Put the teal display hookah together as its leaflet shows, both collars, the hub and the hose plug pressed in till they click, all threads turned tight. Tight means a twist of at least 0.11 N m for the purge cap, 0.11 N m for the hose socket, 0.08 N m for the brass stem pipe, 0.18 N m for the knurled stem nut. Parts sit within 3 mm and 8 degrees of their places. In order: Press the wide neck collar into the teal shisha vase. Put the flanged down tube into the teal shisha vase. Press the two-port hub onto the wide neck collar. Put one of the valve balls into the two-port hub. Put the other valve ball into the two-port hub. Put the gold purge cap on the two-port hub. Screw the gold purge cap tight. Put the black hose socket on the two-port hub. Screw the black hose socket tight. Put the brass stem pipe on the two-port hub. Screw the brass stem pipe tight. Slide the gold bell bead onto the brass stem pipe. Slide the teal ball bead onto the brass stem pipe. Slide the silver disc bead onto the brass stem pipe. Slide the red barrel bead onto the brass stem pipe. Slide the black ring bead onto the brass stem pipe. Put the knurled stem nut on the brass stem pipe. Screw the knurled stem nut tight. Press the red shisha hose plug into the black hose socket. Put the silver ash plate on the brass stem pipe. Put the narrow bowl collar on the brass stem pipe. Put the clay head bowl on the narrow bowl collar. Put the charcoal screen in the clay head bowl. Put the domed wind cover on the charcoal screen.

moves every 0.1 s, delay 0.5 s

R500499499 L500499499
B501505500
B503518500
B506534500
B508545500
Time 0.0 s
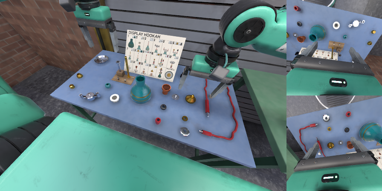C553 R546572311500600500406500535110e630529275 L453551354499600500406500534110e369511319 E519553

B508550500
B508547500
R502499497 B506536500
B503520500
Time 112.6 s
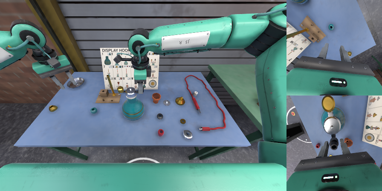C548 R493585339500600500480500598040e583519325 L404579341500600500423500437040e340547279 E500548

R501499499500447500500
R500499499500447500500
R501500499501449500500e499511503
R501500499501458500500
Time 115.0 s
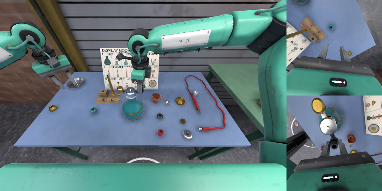C548 R493585339501600500541499591029e582514323 L404579341500600500423500437040e340547279 E500548

R499500499500520500500
R499500500500532500500
R499500500500545501500
R499500500500551501500
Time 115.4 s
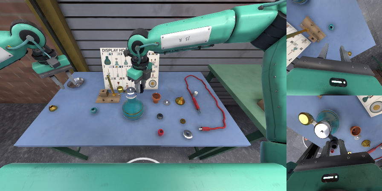C548 R493585340501600500568499573029e582512322 L404579341500600500423500437040e340547279 E500548

R499500499500552501500e492482491
R499500499500553501500
R499500499500553500500
R500500499500553500500
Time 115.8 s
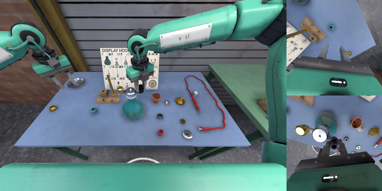C548 R493585340501600500594499534029e580507320 L404579341500600500423500437040e340547279 E500548

R500500499500553501500
R500500499500553501500e486480487
R500500499500553500500
R500500499500553500500
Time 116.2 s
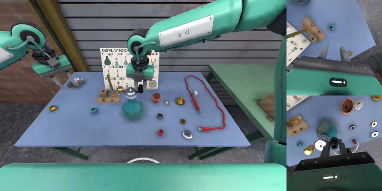C548 R493585340501600500591499459029e577499316 L404579341500600500423500437040e340547279 E500548

R500501499500551500500
R500501499500543500500
R500501499500531500500e477482483
R500501499500517500500
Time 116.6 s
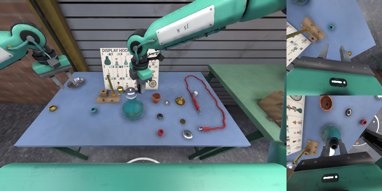C548 R493585340500600500535500406029e571490310 L404579341500600500423500437040e340547279 E500548

hold
R500501499500501500500
hold
hold
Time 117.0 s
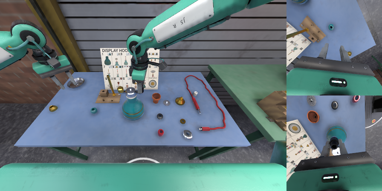C548 R493585340500600500474500403029e564482303 L404579341500600500423500437040e340547279 E500548

R501499499500500500500
hold
hold
hold
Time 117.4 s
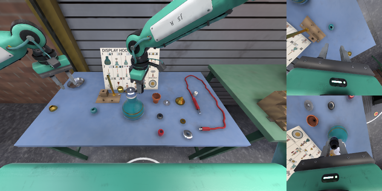C548 R493585340500600500468501405029e562481302 L404579341500600500423500437040e340547279 E500548

R500500499500488500511
R500500498500476500500
R500501499500464501500
R501500499500454501500
R501499499500449500500
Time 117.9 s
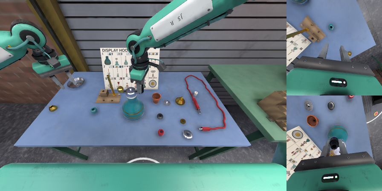C548 R493585340501600500468500405029e562480301 L404579341500600500423500437040e340547279 E500548

R501499499500449500500
R501499499500449500500
R501499499501449500500
R501499499501449500500e510519512
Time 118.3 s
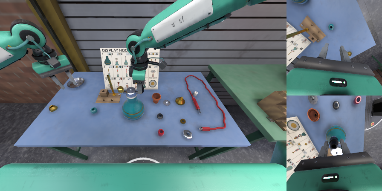C548 R493585340500600500507500400040e568486307 L404579341500600500423500437040e340547279 E500548

R501500498500452500500
R501499498500464500500
R501499499500476501500
R501500499500482501500
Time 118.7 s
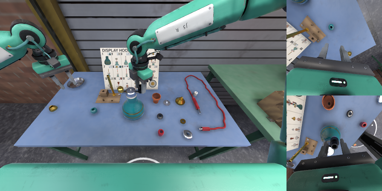C548 R493585340500600500574500433040e575495313 L404579341500600500423500437040e340547279 E500548

R501500499500483500500
R501499499500483500500
R501499499500481500500
R501499499500469500500e503509506
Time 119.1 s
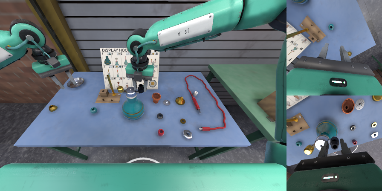C548 R493585339500600500599500487040e578501317 L404579341500600500423500437040e340547279 E500548

R501499499500457500500
R501499499501451501500
R501500499501451501500
R501500499500459500500e502513506
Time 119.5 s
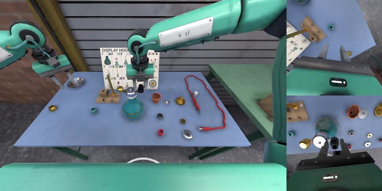C548 R493585339500600500599500513040e579504318 L404579341500600500423500437040e340547279 E500548

R501499499500473500460
R501499499500496500500
R501499499500518500500
R500499499500535500500
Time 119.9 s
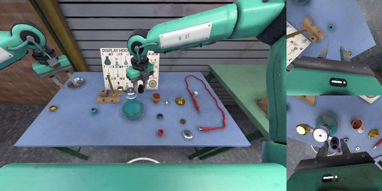C548 R493585339500600500572500569040e582511322 L404579341500600500423500437040e340547279 E500548

R500499499500545500500
R500499499500550500500e493483492
R500500498500550500500
R500500498500550500500
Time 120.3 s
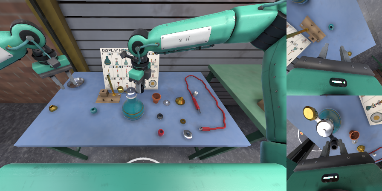C548 R493585339500600500553500585029e582511322 L404579341500600500423500437040e340547279 E500548

R500500498500548500500
R500500499500537500500
R500500499499525500500
R500500499500520500500
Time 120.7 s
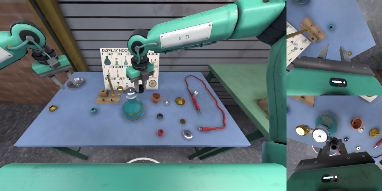C548 R493585340500600500594500535029e579504319 L404579341500600500423500437040e340547279 E500548

R500500499500519500500e494492496
R499500499500519500500
R499500499500519500500
R500500499500518500500
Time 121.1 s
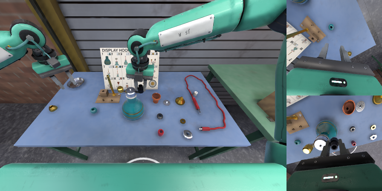C548 R493585340500600500597500475029e577499316 L404579341500600500423500437040e340547279 E500548

R500500499500518500500
R499500499500518500500
R499500499500519500500
R499500499500519501500
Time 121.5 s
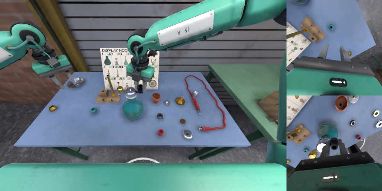C548 R493585340501600500586500449029e575496314 L404579341500600500423500437040e340547279 E500548

R500500499500518501500
R499500499500518501500
R499500500500518500500
R499500500500514500500
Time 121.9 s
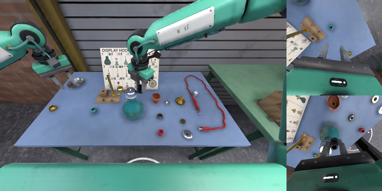C548 R493585340501600500569500427029e573493312 L404579341500600500423500437040e340547279 E500548

R501500499500494500500
hold
R501499499
hold
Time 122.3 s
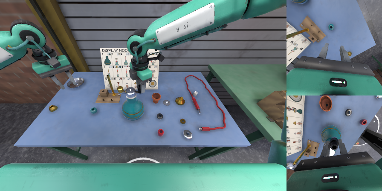C548 R493585339500600500546500411029e571490310 L404579341500600500423500437040e340547279 E500548

hold
R501499499500504501500
R501499499500509501500
R501499499500512500500
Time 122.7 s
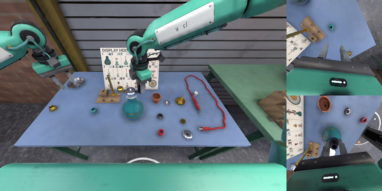C548 R493585339501600500548500412029e571490310 L404579341500600500423500437040e340547279 E500548

R501499499500512500500
R501499499500508500500
hold
hold
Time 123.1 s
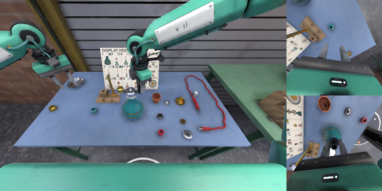C548 R493585339500600500545500410028e571490309 L404579341500600500423500437040e340547279 E500548

R501499500500501500511 L508500506500488500500
L515500513500476500500
L519501516500470500500
R502497499 L519501516500468500500
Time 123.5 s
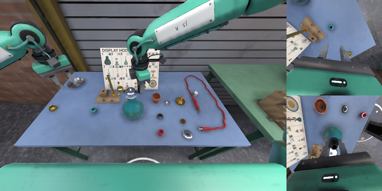C548 R493585339501600500533500405028e570488309 L404579341500600500423500437040e340547279 E500548

R501486498 L518500515500468500500
R502474497501498500538 L517500515500469500500e512493519
R506473497502492498500 L517500515501468500500
R509479497503484495500 L517500514501468500500
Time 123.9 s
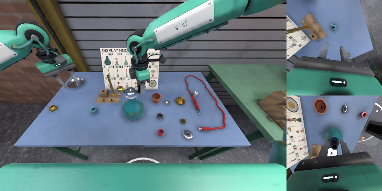C548 R493585339501600500532500405039e570488309 L408579345500600500439500421040e343547285 E500548

R511485497504477492500 L516501514500468500500
R512489497506472490500 L515501513500469500500
R513491497508470490500 L515501512500469500500
R513491497509470492500 L515500512500468500500
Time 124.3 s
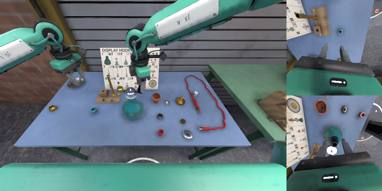C548 R493578339501600501534501406071e572486305 L415580352500600499481500402040e348544293 E500548

R513491497510470493500 L514500511501468500500
R512492498511470494500e512492489 L513501511501469500500
R510493499511470495500 L512501511500469500500
R508494499512471496500 L514501513500471500500
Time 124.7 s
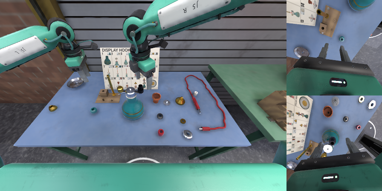C548 R498572338511599510565500424077e573483302 L422580358500600500528500404040e353543299 E500548

R506496500512471498500 L522503519500474500500
R505498501512470499500 L528504525500476500500e526496525
R504500502512470500500 L526505523500478500500e525494522
R502501502512470501500 L520505517500480500500e519497516
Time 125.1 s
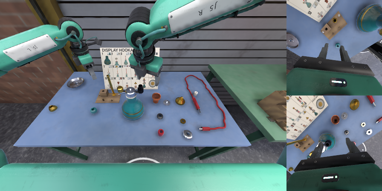C548 R502569337512595530592501460077e579480298 L427581363500600500568500427040e358542305 E500548

R499502501512470503500 L510503508501487500500e512500510
R497504501512470505500e537523501 L503500502e504501504
R496506501511470506500e539529502
R495507501510471507500e539534504 L501499499500500500500
